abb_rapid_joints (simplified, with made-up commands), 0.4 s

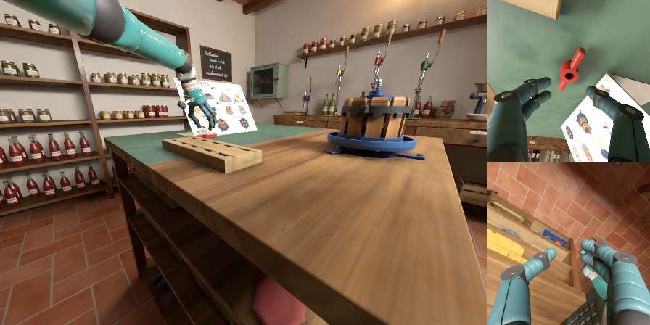R joints 120 70 -82 95 -75 91 15, 531 -213 133, 0 -1 -100, -81 -59 1, 37, tips 0 -28 146, 12 26 146, -12 26 147. L joints 91 89 -81 37 -64 63 72, 571 713 64, 39 9 -92, -24 97 0, 53, tips 0 36 145, 12 -34 146, -12 -35 147. Torso joints 403. Base. Head 46 17. Camera 163 67 135, 67 68 -30, 72 -70 0
T_ROB_R: MoveAbsJ [120.3,69.7,-82.4,95.4,-74.6,90.9,15.5], v10, fine, tool0;
T_ROB_R: g_MoveTo 36.7;
T_ROB_R: Set_thumb [0.0,-27.6,145.6];
T_ROB_R: Set_index [11.5,26.0,146.2];
T_ROB_R: Set_middle [-11.5,26.4,146.8];
T_ROB_L: MoveAbsJ [91.4,88.5,-80.8,37.3,-63.8,62.9,71.8], v10, fine, tool0;
T_ROB_L: g_MoveTo 53.1;
T_ROB_L: Set_thumb [0.0,35.7,145.2];
T_ROB_L: Set_index [11.5,-34.3,146.3];
T_ROB_L: Set_middle [-11.5,-34.9,146.6];
Set_torso [402.7];
Set_base [0.0,0.0,0.0];
Set_head [45.7,17.2];

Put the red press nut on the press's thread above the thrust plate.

T_ROB_R: g_MoveTo 36.5;
T_ROB_R: Set_thumb [0.0,-27.7,145.6];
T_ROB_R: Set_index [11.5,25.6,146.1];
T_ROB_R: Set_middle [-11.5,25.9,146.7];
T_ROB_L: MoveAbsJ [91.1,87.6,-80.4,35.4,-63.0,63.6,70.4], v20, fine, tool0;
T_ROB_L: g_MoveTo 52.3;
T_ROB_L: Set_thumb [0.0,33.8,145.2];
T_ROB_L: Set_index [11.5,-32.4,146.3];
T_ROB_L: Set_middle [-11.5,-33.0,146.7];
Set_base [0.0,-0.1,0.0];
Set_head [45.6,17.2];
